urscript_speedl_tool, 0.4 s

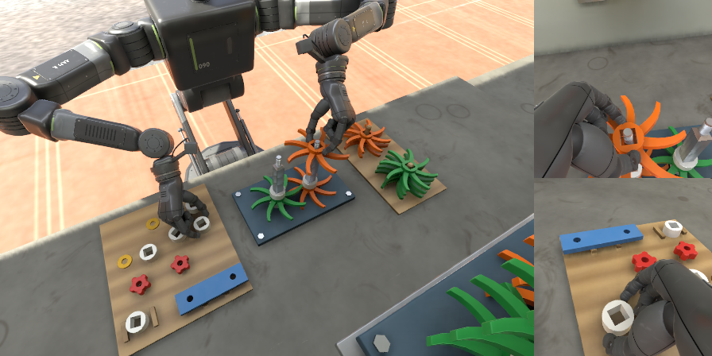R -178 608 310, 49 87 -10, -22 1 -98, 29, tips 15 16 124, 15 77 125, 7 44 74, -10 40 66, -21 39 59. L 111 444 428, -40 86 -33, -63 0 77, 20, tips 15 -23 124, 15 -71 125, 6 -45 63, -10 -42 56, -22 -42 51. Base. Camera 626, -1 80 60, 100 1 0

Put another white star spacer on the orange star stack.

speedl(in_tool([0.000, 0.000, 0.000, 0.00, 0.00, 0.00]), a=5) # right
rq_move(239) # right
set_thumb([0.002, 0.033, -0.007]) # right
set_index([0.005, -0.033, -0.007]) # right
set_middle([0.000, 0.000, -0.008]) # right
set_ring([0.000, 0.000, -0.008]) # right
set_little([0.001, -0.001, -0.008]) # right
speedl(in_tool([-0.092, 0.000, 0.152, 0.00, 0.00, 0.00]), a=5) # left
rq_move(241) # left
set_thumb([0.000, 0.000, 0.000]) # left
set_index([0.000, 0.000, 0.000]) # left
set_middle([0.000, 0.000, 0.000]) # left
set_ring([0.000, 0.000, 0.000]) # left
set_little([0.000, 0.000, 0.000]) # left
set_base([0.000, 0.000, 0.000])
